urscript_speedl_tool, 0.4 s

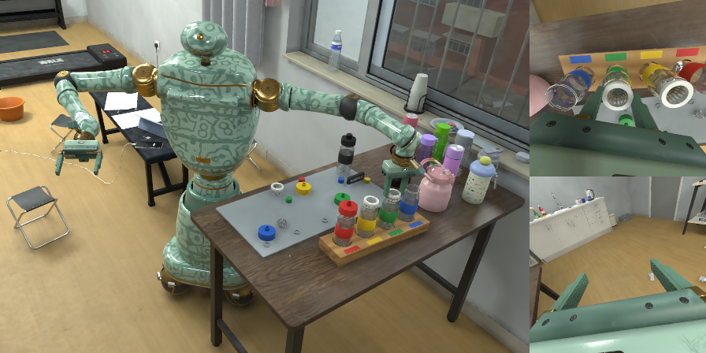R -567 864 1335, 9 30 -95, -100 1 -9, 110. L 498 907 1363, -1 100 -1, -97 -1 -25, 49. Base. Camera 1840, 3 54 84, 100 -6 0

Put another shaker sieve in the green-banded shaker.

speedl(in_tool([0.000, 0.000, 0.000, 0.00, 0.00, 0.00]), a=5) # right
rq_move(0) # right
speedl(in_tool([0.001, 0.009, 0.000, 0.00, 0.00, 0.00]), a=5) # left
rq_move(166) # left
set_base([0.000, 0.000, 0.000])
